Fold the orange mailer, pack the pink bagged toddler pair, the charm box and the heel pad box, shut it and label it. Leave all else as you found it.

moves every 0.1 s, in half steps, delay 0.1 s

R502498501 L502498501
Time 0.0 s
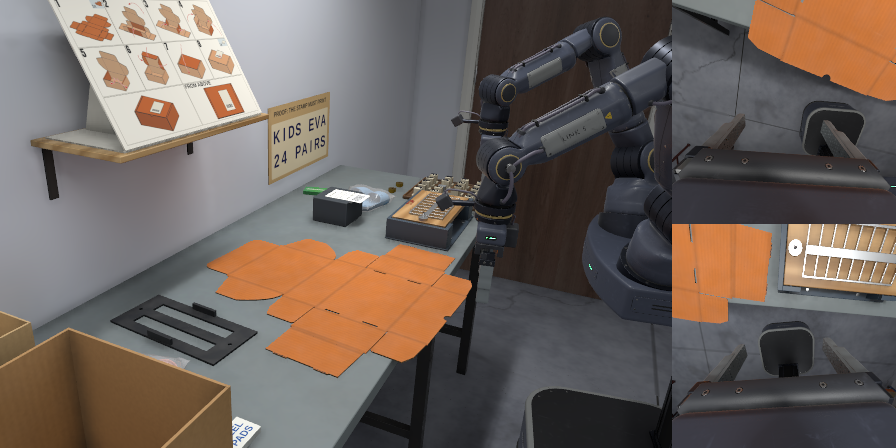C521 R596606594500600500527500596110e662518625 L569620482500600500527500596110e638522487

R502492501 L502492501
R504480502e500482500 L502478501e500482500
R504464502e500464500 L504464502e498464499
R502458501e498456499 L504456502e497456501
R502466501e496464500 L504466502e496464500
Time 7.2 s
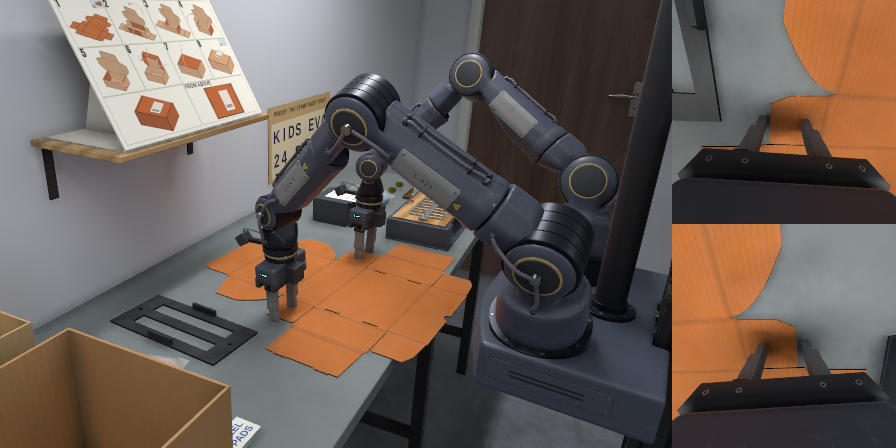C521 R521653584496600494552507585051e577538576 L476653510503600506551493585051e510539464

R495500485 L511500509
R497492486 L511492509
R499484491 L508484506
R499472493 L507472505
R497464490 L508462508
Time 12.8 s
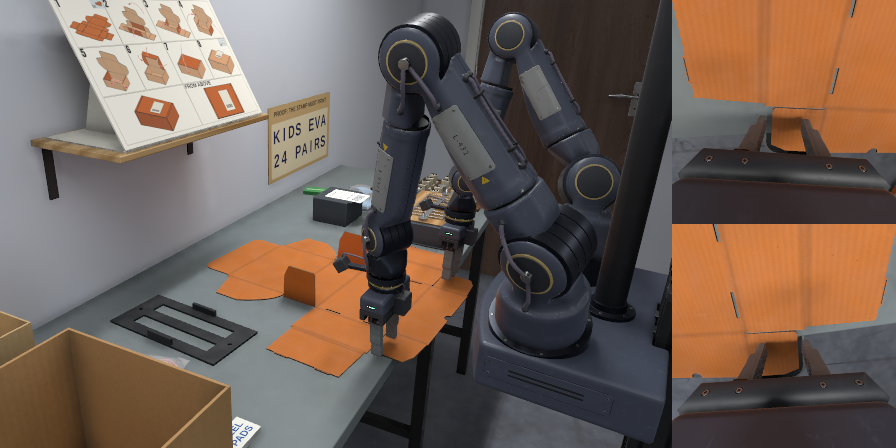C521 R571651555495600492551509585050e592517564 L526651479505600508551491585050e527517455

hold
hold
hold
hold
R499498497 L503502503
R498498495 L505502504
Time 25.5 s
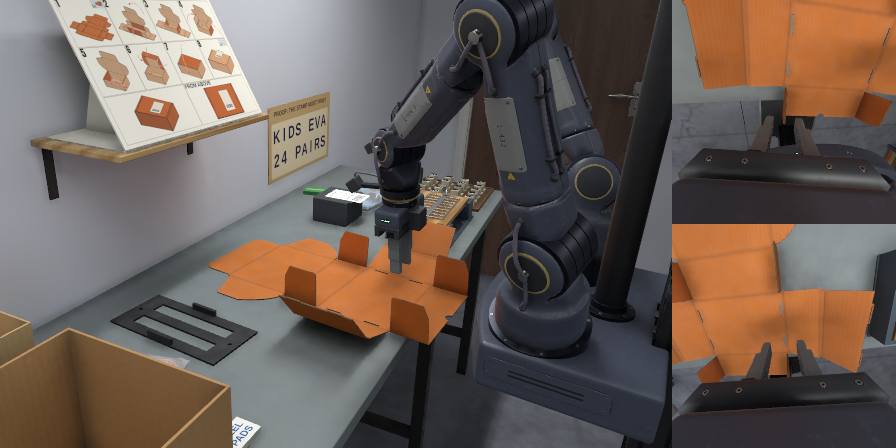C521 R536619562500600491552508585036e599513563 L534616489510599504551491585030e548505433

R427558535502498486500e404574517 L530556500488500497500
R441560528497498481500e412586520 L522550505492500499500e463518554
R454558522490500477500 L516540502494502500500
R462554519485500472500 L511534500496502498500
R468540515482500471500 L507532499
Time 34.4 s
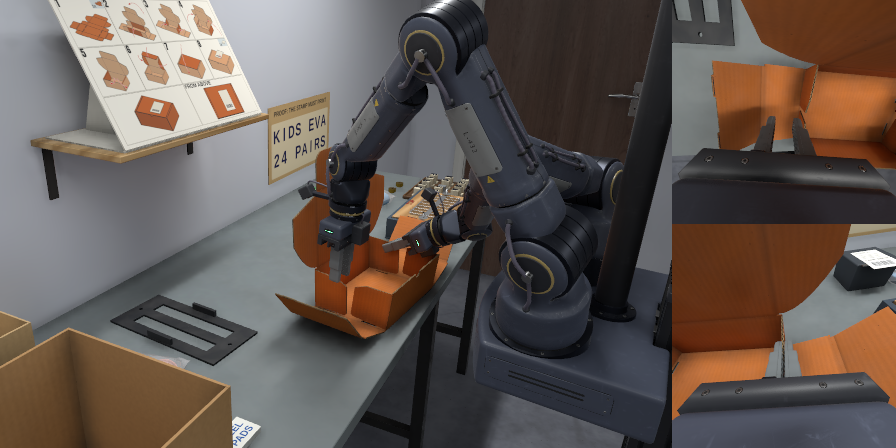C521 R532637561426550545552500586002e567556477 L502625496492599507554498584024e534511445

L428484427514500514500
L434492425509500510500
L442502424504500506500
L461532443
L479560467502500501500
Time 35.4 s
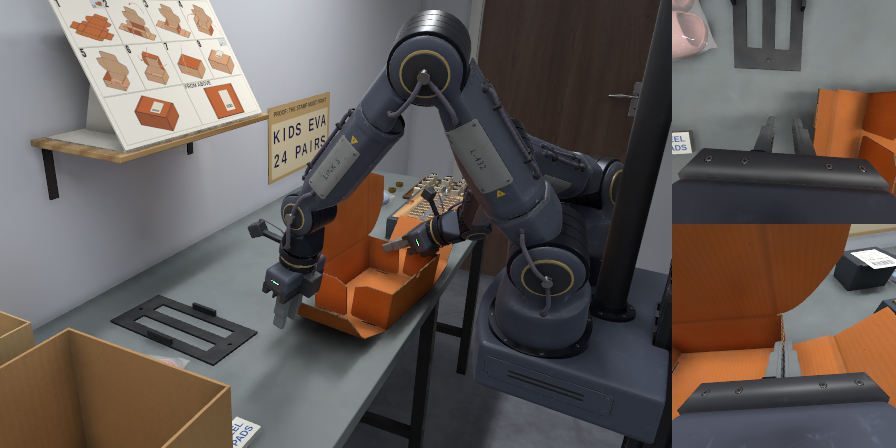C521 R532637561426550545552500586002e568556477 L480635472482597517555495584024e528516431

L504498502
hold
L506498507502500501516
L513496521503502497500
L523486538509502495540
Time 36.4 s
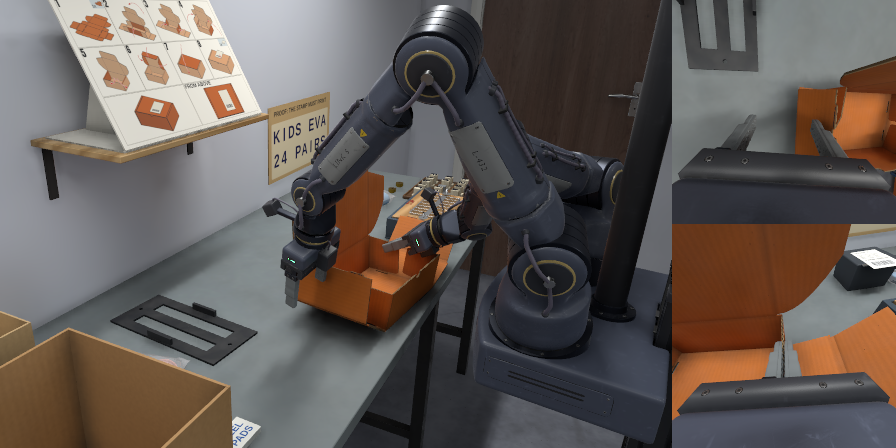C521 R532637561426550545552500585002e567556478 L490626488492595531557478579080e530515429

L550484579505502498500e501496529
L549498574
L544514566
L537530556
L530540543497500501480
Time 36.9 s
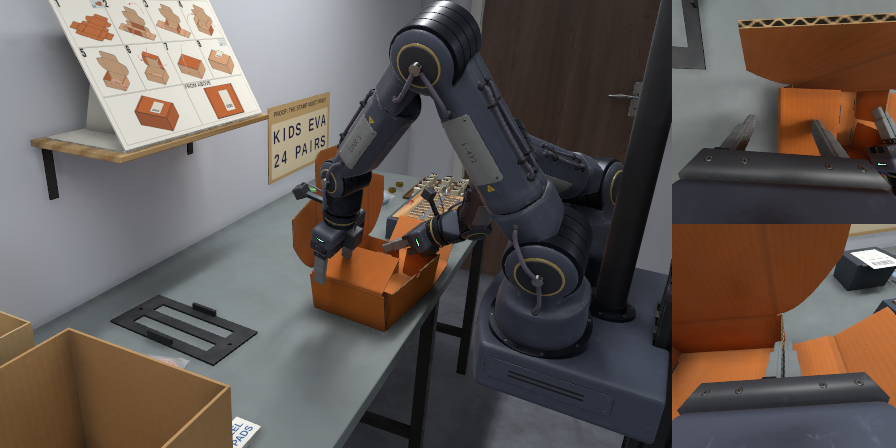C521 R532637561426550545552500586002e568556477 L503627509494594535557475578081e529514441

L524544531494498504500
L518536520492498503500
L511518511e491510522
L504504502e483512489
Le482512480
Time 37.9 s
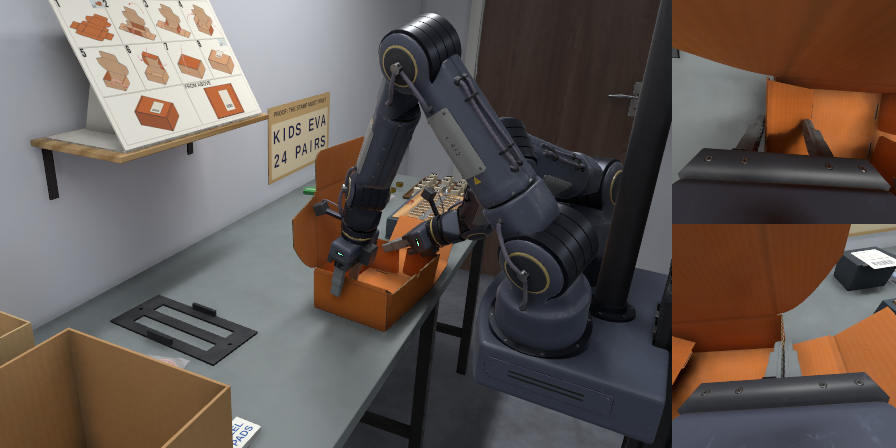C521 R532637561426550545552500586002e568556477 L507639515485597521555491583054e529518460

R501508498500500500500 L501500498499500502500e478512480
L499504497498500504481e479512487
L499520493491498505500
L497532490486496507461
L496532490491498507500
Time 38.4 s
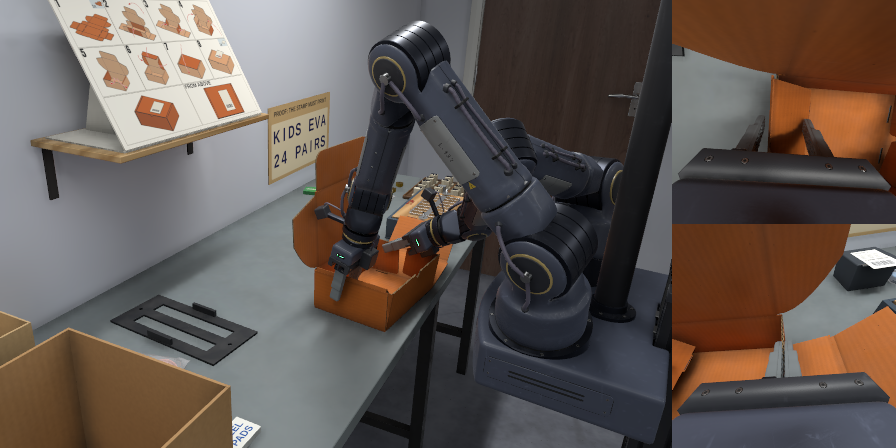C521 R532637561426550545552500585002e568556477 L507643513482597516554497584053e525520460

L494522489
L494514489e484512496
Le478514485
L502504501500500500492e479514483
L501508498
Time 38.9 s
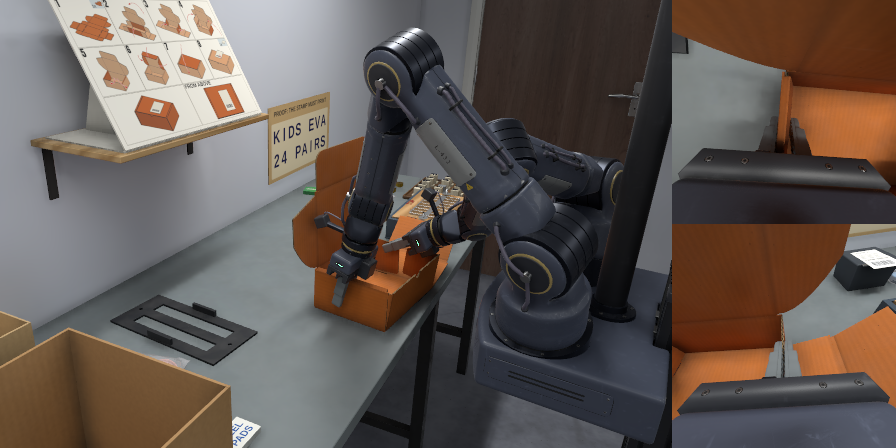C521 R532637561426550545552500586002e568556477 L505646511479597513554501584014e524523463

L501510498
hold
L502510501
L502518501498500499497
L503526499
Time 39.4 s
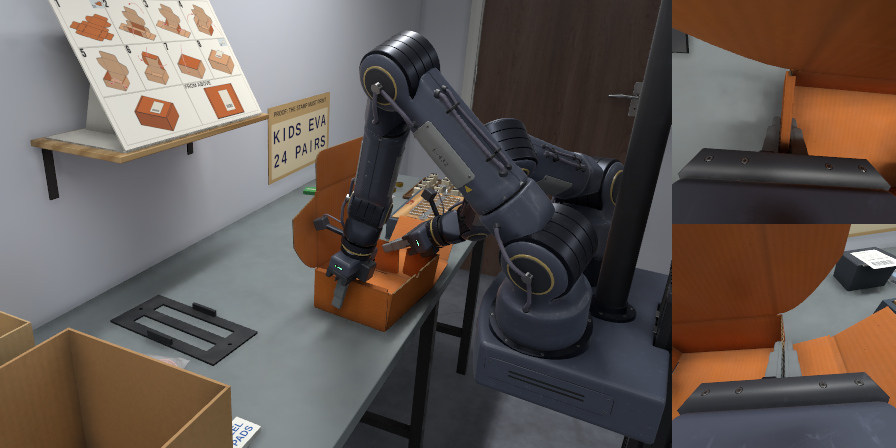C521 R532637561426550545552500586002e568556477 L505647511479597513554501584009e522524462

L503532499498500499500
L503536499
L503534499
L501538498e486526524
L500536500497500501500e486526523
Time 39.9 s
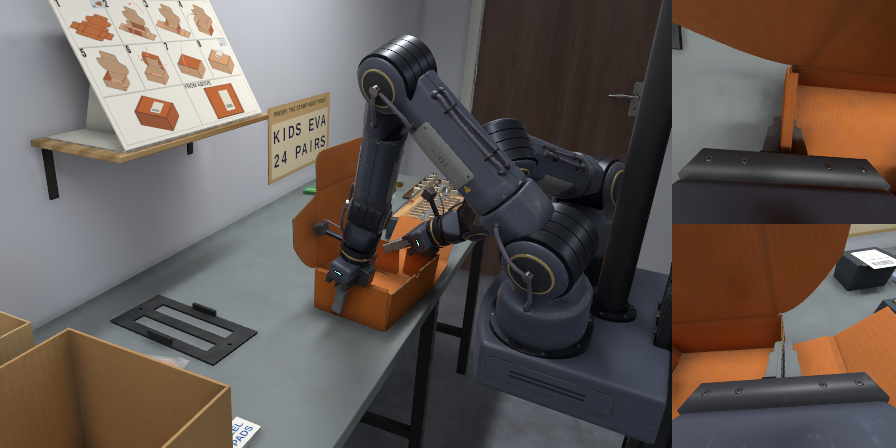C521 R532637561426550545552500586002e568556477 L505650510479597513554501584009e521526465

L500534500
hold
R500506500 L497532501498500504504
L496534498496498505500
L494534498494498508500e497520538
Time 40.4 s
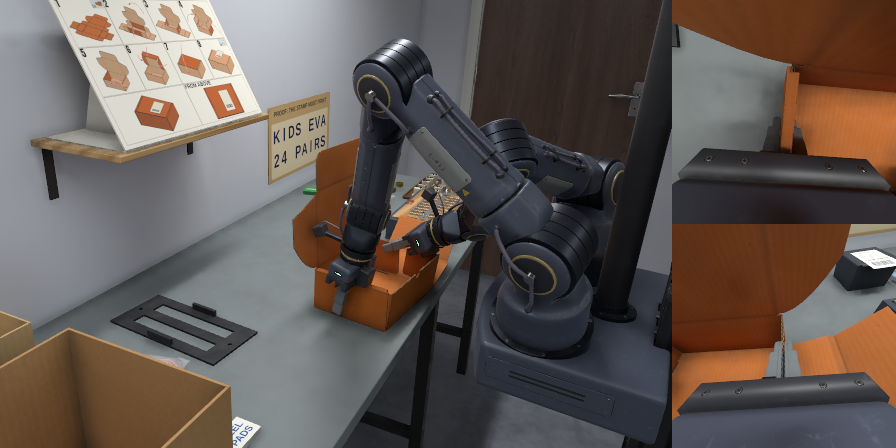C521 R532637561426549545552500586002e567557477 L505651510480597511554501584010e520527464

hold
hold
L496532500
hold
hold
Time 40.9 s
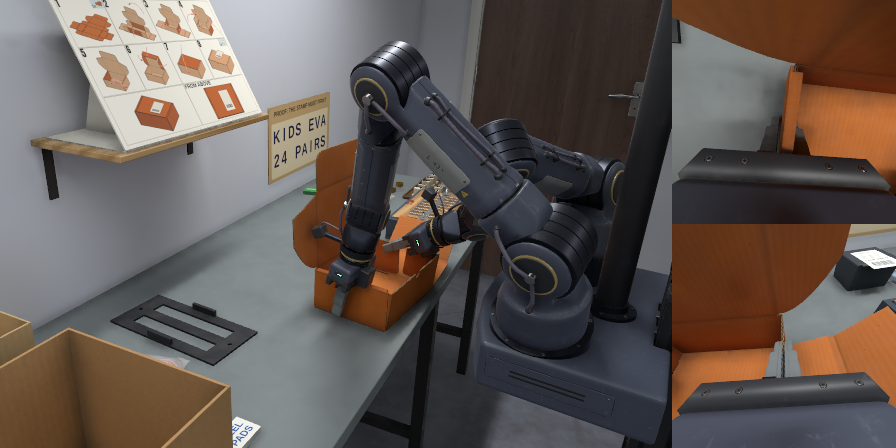C521 R532637561426549545552500586002e567557477 L505651510481598510552501586014e518528463

L496530500496504509495
L495522502499504508500
L497512503501506509500
L496504505503506508500
L496496505506502507497
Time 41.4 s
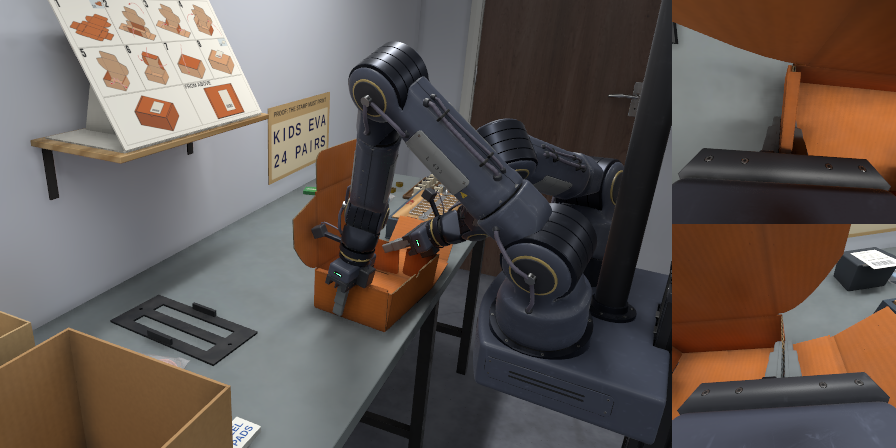C521 R532637561425549545552500586002e568557477 L505651510482598511554501584010e518528462

L496494505
hold
hold
L498492506
L498490506
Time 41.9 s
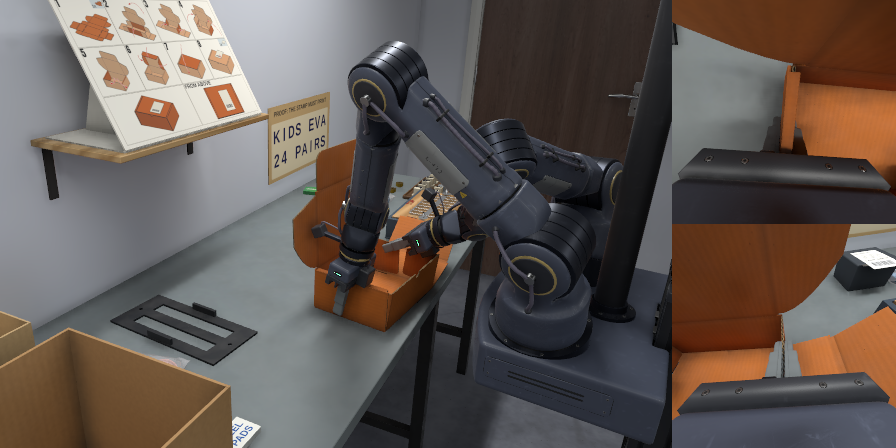C521 R532637561425549545552500586002e568556477 L505651510482598511554500584009e518528462

L496488505
hold
L498492506
hold
L498500504
L497506503504500506500
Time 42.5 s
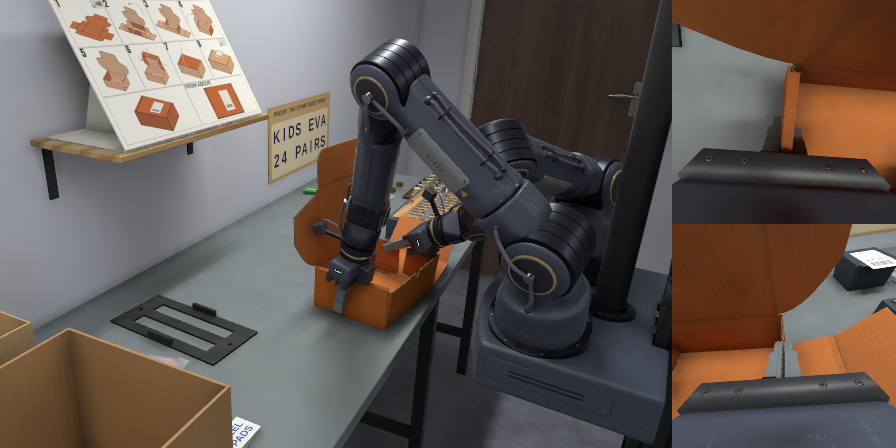C521 R532637561425549545552501585002e568557477 L505650510481598511553501584009e519527462

L497510503
L497514503501500507500
L497520501
L497526501
L497530501
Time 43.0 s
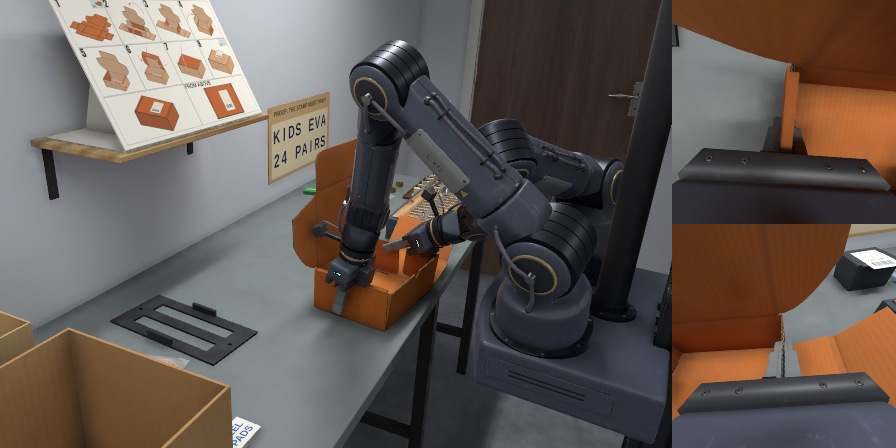C521 R532637561426549545552500586002e568557477 L505651510481598511554501584009e519527463

L497534501500498506500
L497534501
hold
hold
hold
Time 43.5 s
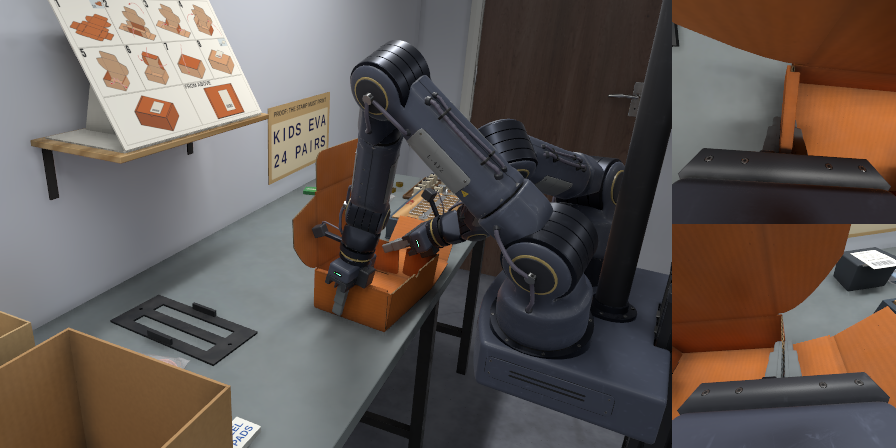C521 R532637561426549545552500586002e567557477 L505651510481598511554501584009e519527463

L497534501
hold
hold
hold
hold
hold
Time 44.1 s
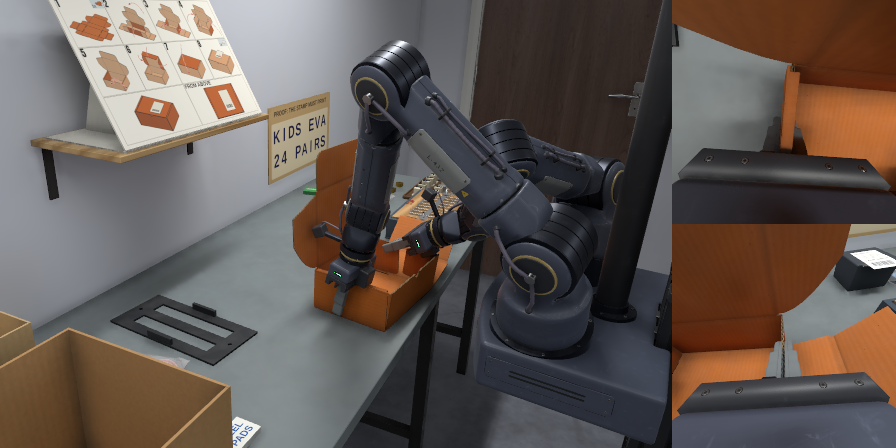C521 R532637561426549545552500586002e567557477 L505651510481598511554501584009e519528463

hold
R499500502500500500500
hold
hold
hold
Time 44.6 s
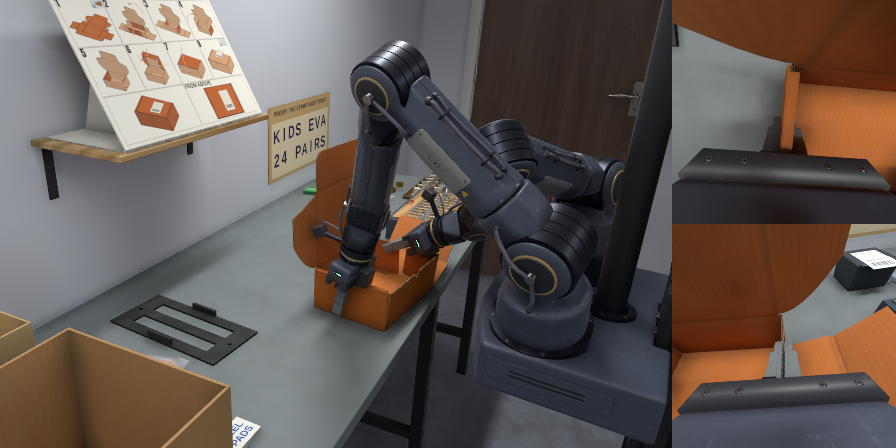C521 R532637561426549545552500586002e568557477 L505651510481598511554501584009e519528463

R499500502500500500522 L497524501
L499514502502500505500
L498504504503500503500
R502500501498500499500 L498496504
R507492499493500491500 L498494504
R511480494490502483500 L500494500502500505500
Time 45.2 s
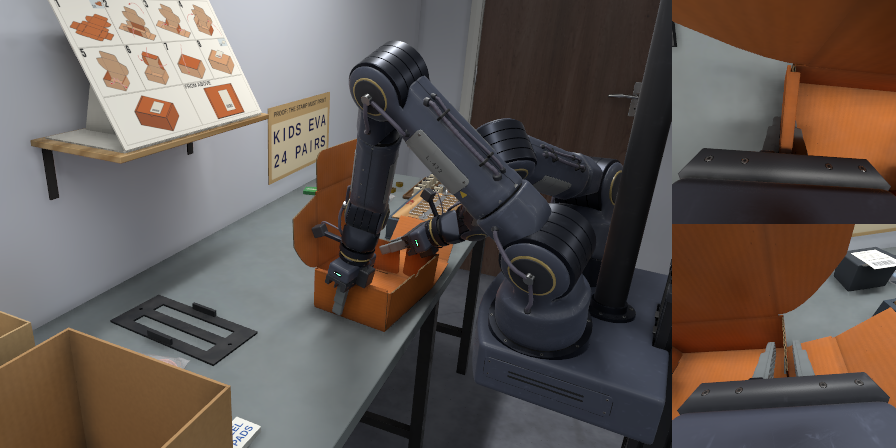C521 R532637561426550545552500586024e568556478 L505651511481598512554500584010e519527462

R515468491486502477500
R519462491482502471500
R522460498481502468500
R524462510481502468500
R533472531480500470500e572392655
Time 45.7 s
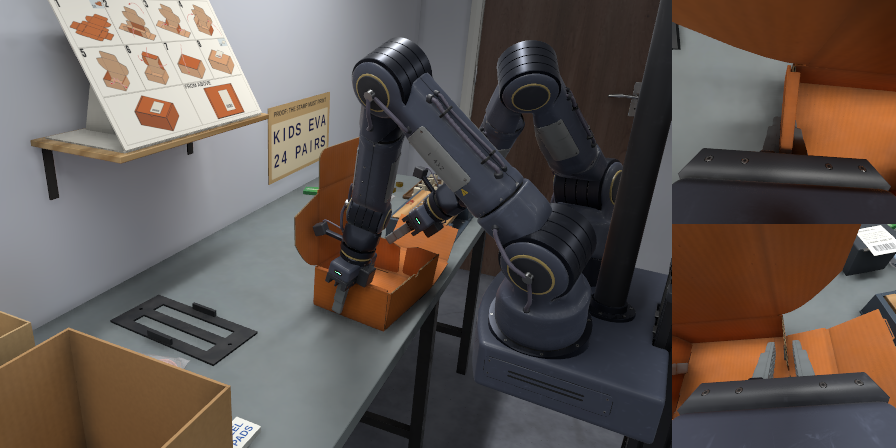C521 R536629560440571537553501585024e581524493 L505650511480597513554500584009e520526463

R538484550481500473500
R534490553483500478500
R530490549488500482500
R527488546490500483500
R527488546489500485500e573506623
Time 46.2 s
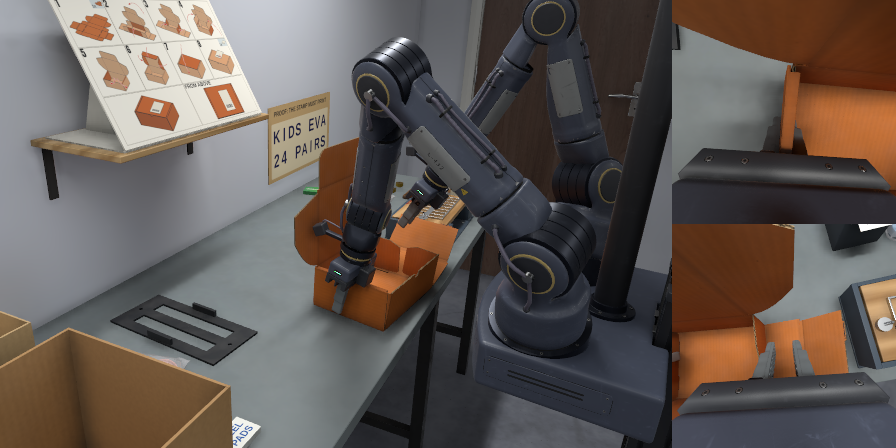C521 R544624571459588524554502584024e602504539 L505650511480597513554500584009e520526463

R534490555486500481500e559512587
R541492562483498478500e545516568
R547494569486498481500
R552502578490498487500
R545526568
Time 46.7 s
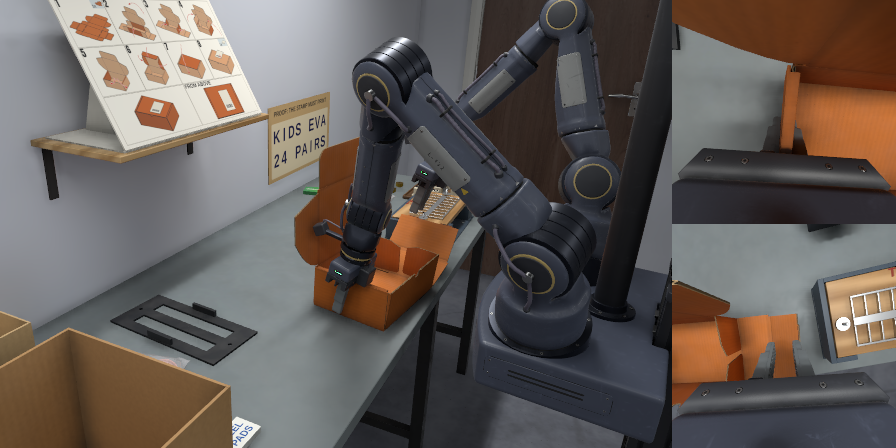C521 R554621587475596512553503584024e618507562 L505650511480597513554500584009e520526463

R529558544498500499500
R514564519497500501500
R504548502
R502528496
hold
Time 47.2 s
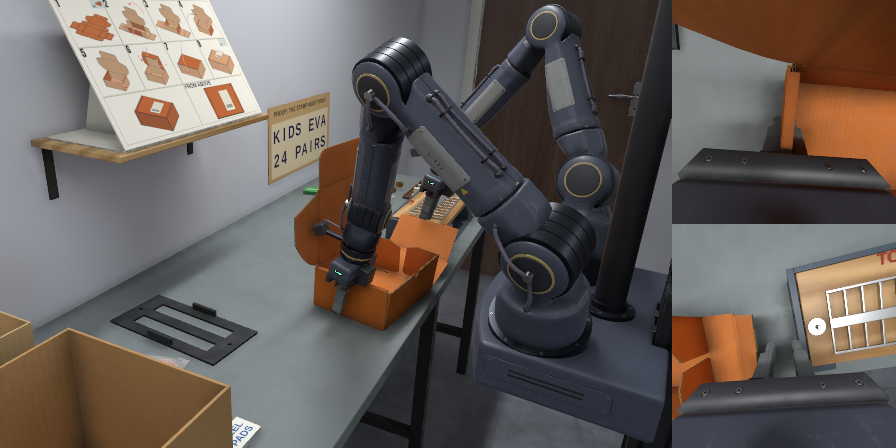C521 R560633598477597508553506585024e615513572 L505650511480597513554500584009e520526463

hold
hold
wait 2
R499500497 L498500499
hold
hold
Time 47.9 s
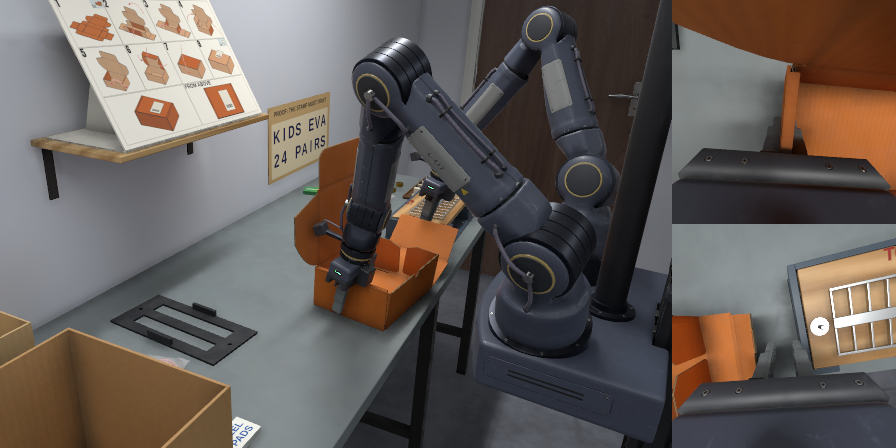C521 R560635598477597508553505585024e613513572 L505650511480597513554500584009e520526463

hold
R492496484497500501516
R483492467494498504540
R472476452488496508540
R464462440482496512540
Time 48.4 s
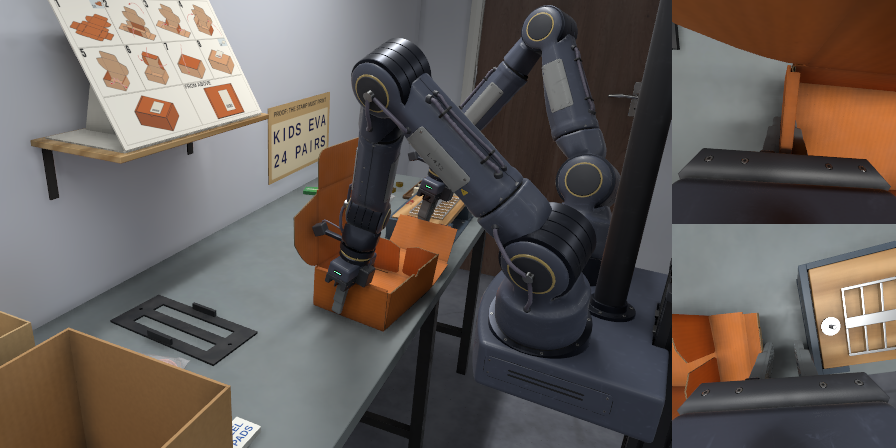C521 R556633592474596503552511585044e615513572 L505651511480597512554500584009e519527463

R458458433482496512536
R452460426483494510500
R450468423489496506500
R453480425496498505500
R455494425 L500498500
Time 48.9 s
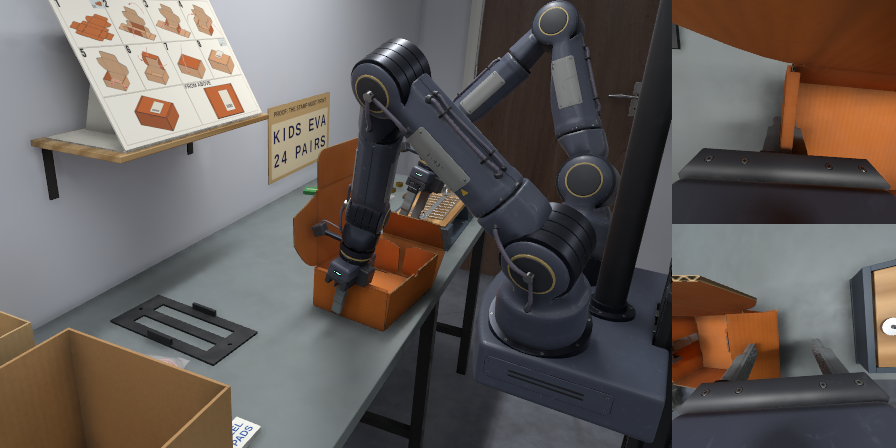C521 R545624575467594491548524584080e617511570 L505651511480597512554500584009e519527463

R457508430
R462524439
R470538451500500500480
R480544464503502497500
R487546473509502493473
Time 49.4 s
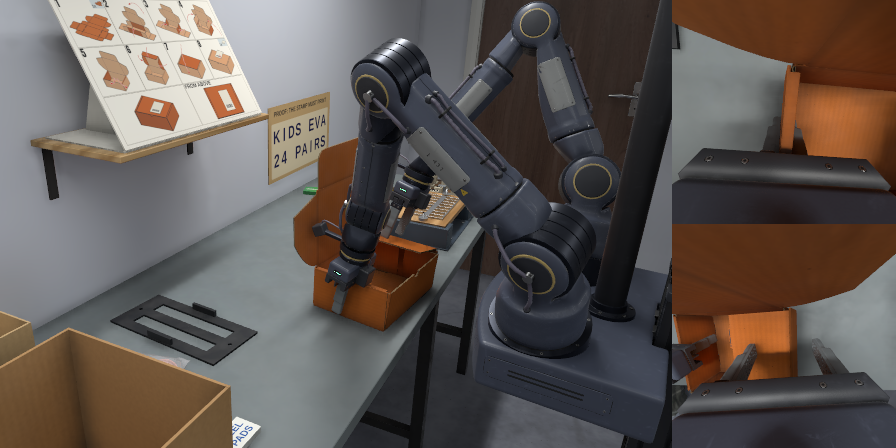C521 R535629559466594491548525584080e604512564 L505651511480597512554500584009e519527463

R495548481518504488500
R500548489524506484460
R504544500524506484474
R508540508521506487468
R509536510511504494500
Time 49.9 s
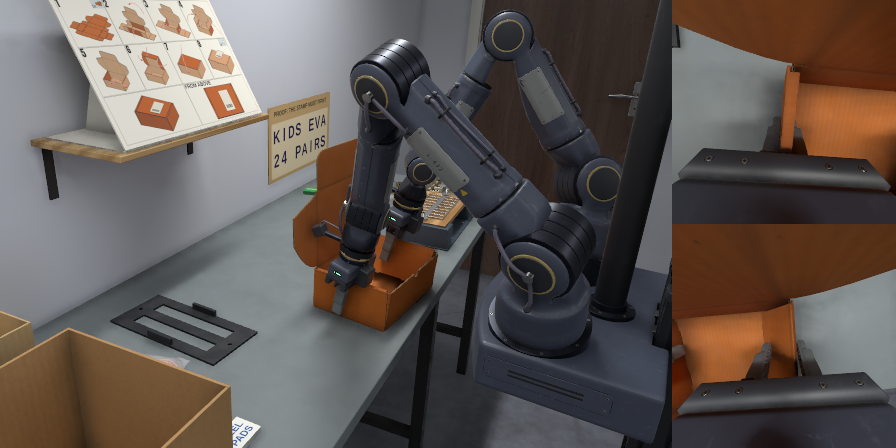C521 R534642557479597512554501584026e581515542 L505651510481597511554501584010e519527462

R510532508503500499490
R508532508500500500490
R508524508
R507512505500500500491 L499496502503500503500
L498496499
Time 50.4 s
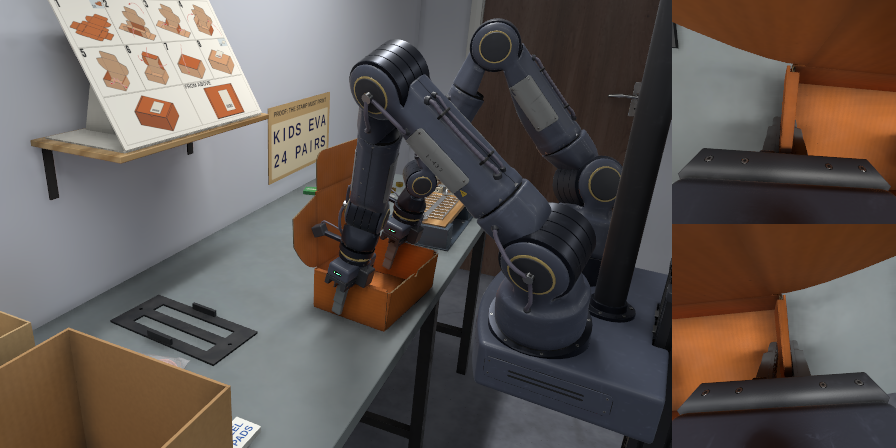C521 R535647558479597513554500584017e577518541 L505651511481597512554500584009e519527462

R507510503
R504516502501502498500
R504524500
R504528500501502498500
R504528502503502497497
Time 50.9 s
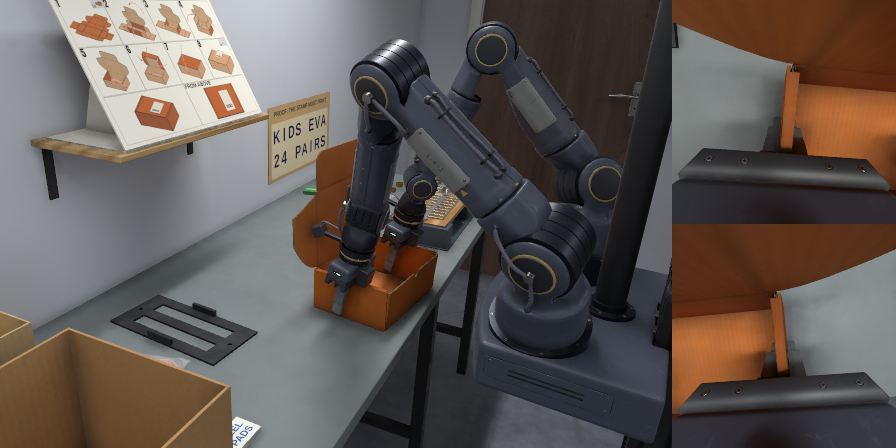C521 R536650559480597514554499584010e575520541 L505651510481597512554500584009e519527462

R504530502
R504536500
R504538502
R504538502
hold
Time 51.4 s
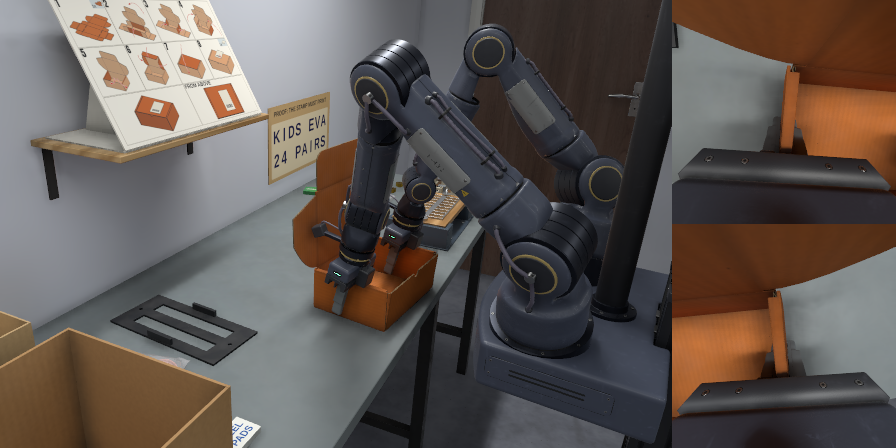C521 R536651559481597514554499584009e574521541 L505651510481597512554500584009e519527462

hold
hold
hold
hold
hold
R500500500500500500500
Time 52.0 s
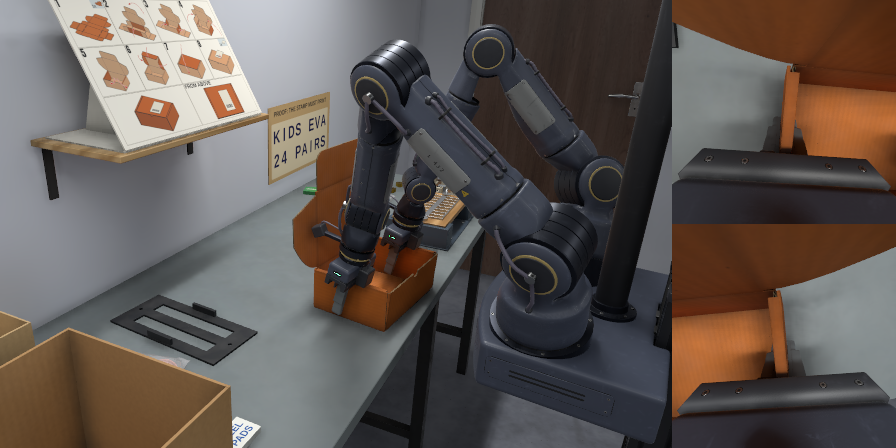C521 R536651559481597514554499584009e574521541 L505651510481597512554500584009e519527462

hold
hold
hold
R503498499500500500500
hold
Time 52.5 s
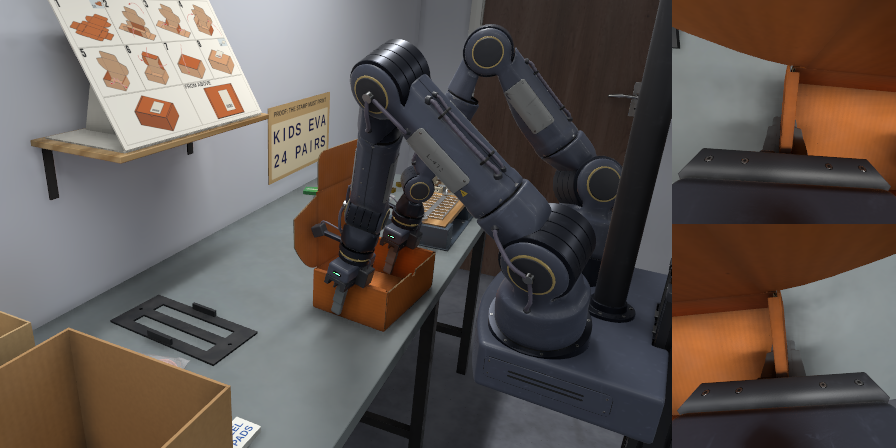C521 R535651559481597513554499584009e574521542 L505651510480597513553500584009e519527462

hold
hold
hold
R502500501500500500519 L502498501501500503519
hold
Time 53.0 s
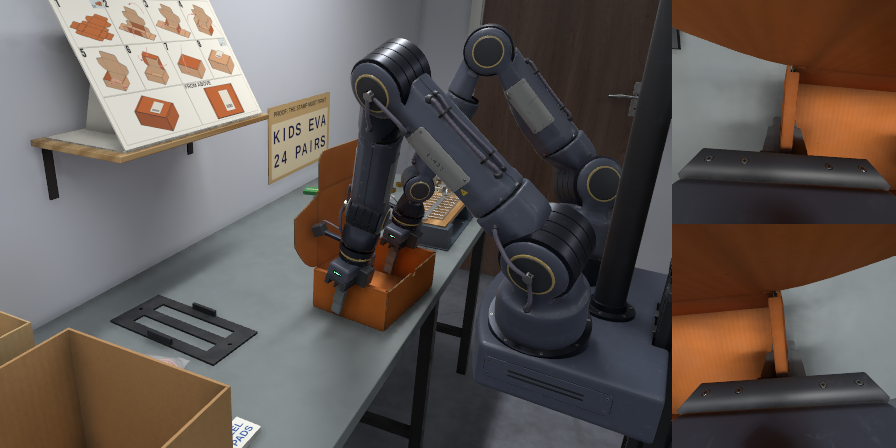C521 R536651559481597512554500584009e575521543 L505651511480597513554500584009e519526463

hold
hold
hold
L500500500500500500500
R503508499502502501500 L500492500
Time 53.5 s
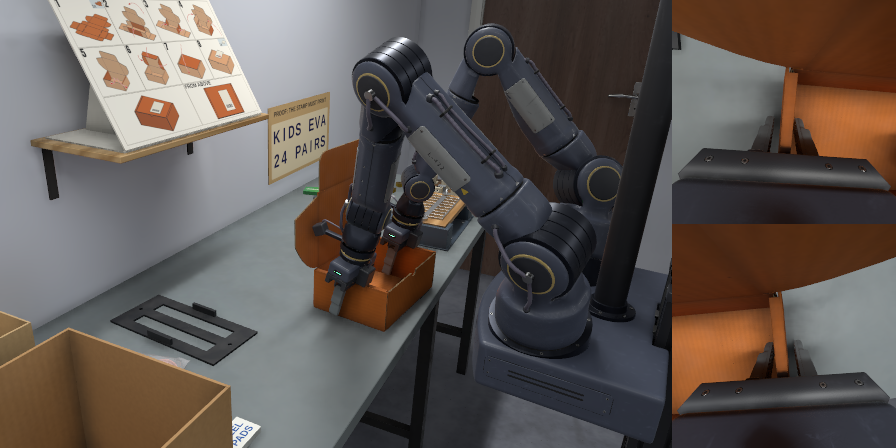C521 R536651559482598512554500584028e575521543 L505650511480597513554500584028e520526463

R502518501504504502500 L500474500
R504512502504502502500 L497446501
R502494501 L497416503
R502470501 L493402495500498500528
R498446499500500504500 L489396478500494500500
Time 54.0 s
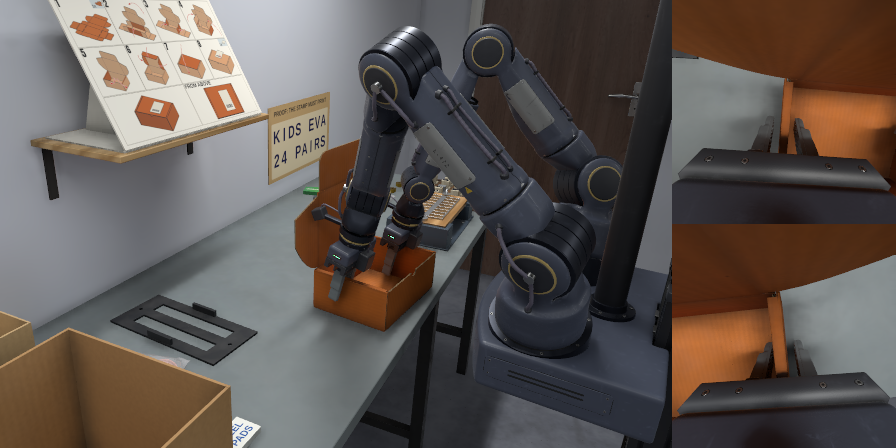C521 R536650559482597514555498584028e576519541 L504637511480597513554500584028e525519451

R498434499 L476418453500484500500
R498434499 L460452425499472502500
R498434499499498502500 L447476407499464502500
R499432497 L443482401499460502500
R501440492499494497522 L441486407499460502500e514498456
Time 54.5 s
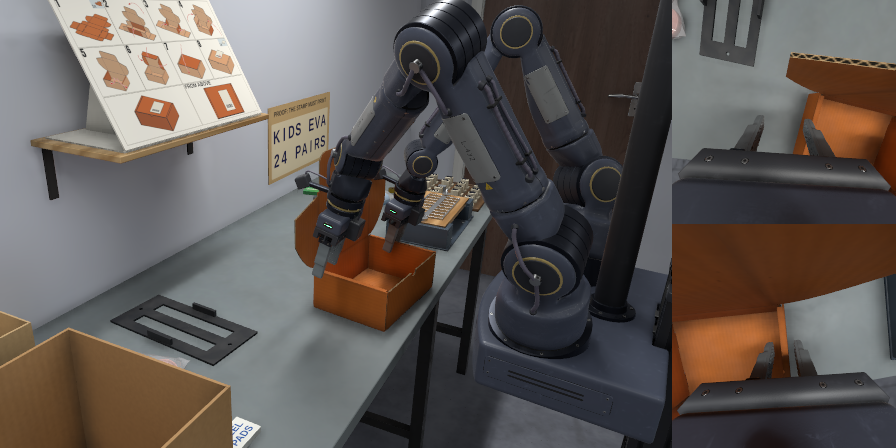C521 R535634559480597513554500584028e588511542 L495621496477597509536500593056e532512437

R501450483498486495500 L431492409499460502500e503504467
R502466475499482493500 L424498421500462500500
R502476473499480493500 L415504433499462502500
R502484473497478490500 L408510440499462502500
R502488473497478490500 L403514447499462502500
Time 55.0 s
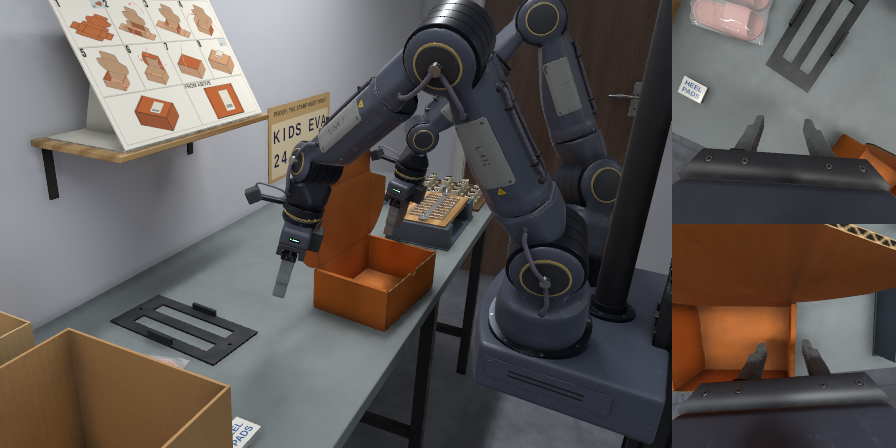C521 R535622553483598509541499591050e598507544 L473620472474597499497500600056e530515430

R502490473497478492500 L401516453499462502500
R503490471497480492500 L400518454499462502500
R502490473499480493500 L403518456499462502500
R502490473499478493500 L402520455499462502500
R502490473497478490500 L406524459498462504500
